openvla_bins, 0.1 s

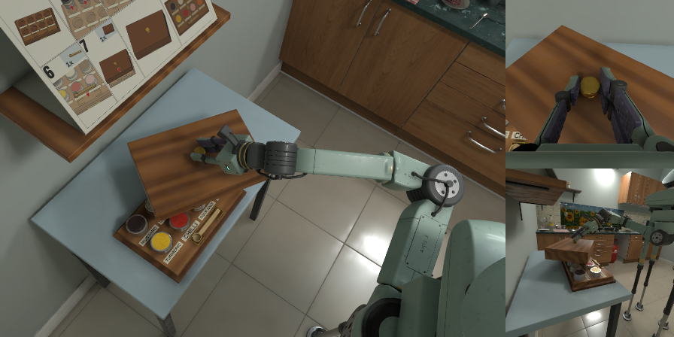R -130 -44 984, -77 -9 63, 48 -73 48, 29. Base. Camera 1775, 13 -49 -86

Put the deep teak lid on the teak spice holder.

124 138 121 131 120 116 33 128 128 128
